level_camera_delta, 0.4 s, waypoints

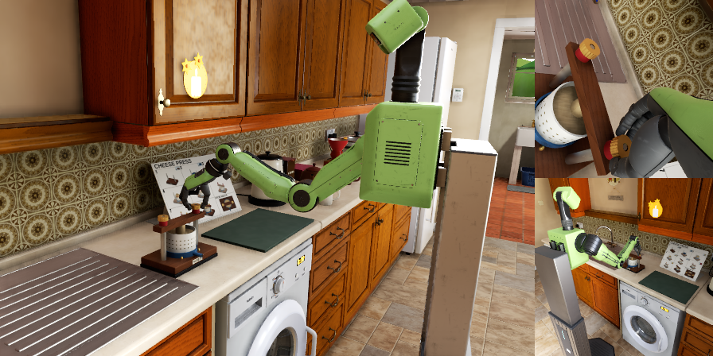R -225 428 1425, -3 95 31, -99 0 -10, 28, tips 15 26 124, 24 69 125, 7 70 125, -10 40 66. Base. Camera 605, 1 22 98, 100 -4 0

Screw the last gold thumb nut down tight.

R500500501500500500480t503533487i498483495m499484494r500500497 B500500500
